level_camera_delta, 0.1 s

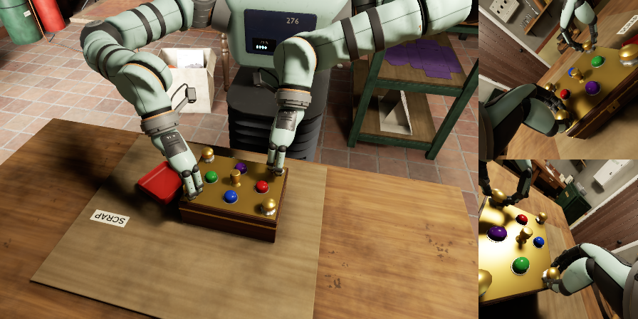R -101 444 381, 0 100 0, 50 0 -86, 18, tips 11 25 104, 20 56 105, 5 55 105. L 68 444 438, 0 100 0, 24 0 97, 17, tips 14 -25 104, 20 -53 105, 5 -55 105. Base. Camera 558, -1 70 71, 100 2 0

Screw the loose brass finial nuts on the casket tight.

R501500500500548500485t503515495i499491498m500492497 L503500500500547500485t498486496i499506498m500507498 B500500500
